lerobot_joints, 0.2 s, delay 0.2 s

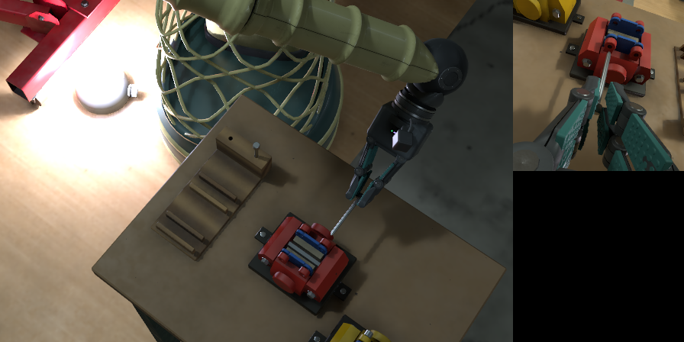R joints 120 -19 71 94 83 93 133, 595 346 91, 67 -29 -68, -40 -91 0, 10. Torso joints 535. Camera 1081 286 1226, -39 -9 -92, -22 97 -1
{"j1.pos": 120.4, "j2.pos": -19.1, "j3.pos": 71.5, "j4.pos": 94.2, "j5.pos": 82.9, "j6.pos": 92.9, "j7.pos": 133.3, "grip.pos": 9, "t1.pos": 534.7}

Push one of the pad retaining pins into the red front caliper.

{"j1.pos": 120.0, "j2.pos": -17.3, "j3.pos": 69.9, "j4.pos": 93.6, "j5.pos": 81.5, "j6.pos": 91.4, "j7.pos": 130.6, "grip.pos": 0, "t1.pos": 534.8}
